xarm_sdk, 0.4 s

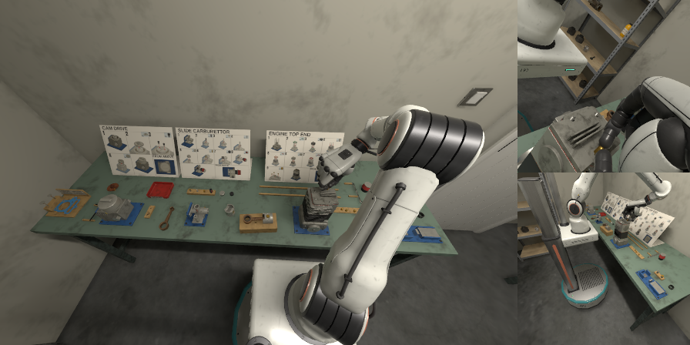R 458 -100 1037, -11 18 -98, -48 85 22, 0, tips 24 53 154, 27 78 156, 10 64 89, -14 61 80, -31 60 72. Base. Head 3 49. Camera 19 160 1634, 65 3 -76, 5 -100 0
arm.set_servo_cartesian([458.1, -99.8, 1036.5, 167.5, -0.5, -150.1])
arm.set_gripper_position(0)
arm.move_thumb(23.8, 53.5, 154.0)
arm.move_index(26.6, 77.9, 156.4)
arm.move_middle(9.5, 63.9, 89.0)
arm.move_ring(-14.2, 60.9, 79.6)
arm.move_little(-31.4, 59.6, 72.3)
base.move(0.0, 0.0, 0.0)
head.move(3.0, 49.4)

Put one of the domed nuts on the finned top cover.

arm.set_servo_cartesian([456.1, -101.4, 1044.3, 166.8, -0.6, -148.0])
arm.set_gripper_position(1)
arm.move_thumb(23.7, 51.2, 154.4)
arm.move_index(26.5, 79.8, 156.6)
arm.move_middle(9.5, 63.9, 88.9)
arm.move_ring(-14.5, 60.6, 79.9)
arm.move_little(-30.8, 59.6, 72.3)
base.move(-0.1, 0.0, 0.0)
